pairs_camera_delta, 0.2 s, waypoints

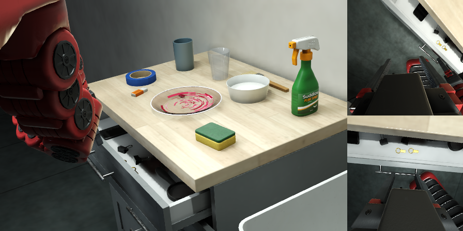R -228 61 1308, 25 84 49, 49 33 -81, 55. L -400 -101 1389, 10 90 42, 96 3 -28, 80. Camera 730, -10 -90 -43

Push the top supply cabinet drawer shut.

R: position x=-47 y=+31 z=+15 rotation rx=-0.6 ry=-0.6 rz=+1.4 | L: position x=+0 y=-1 z=+0 rotation rx=+0.1 ry=+0.0 rz=+0.0
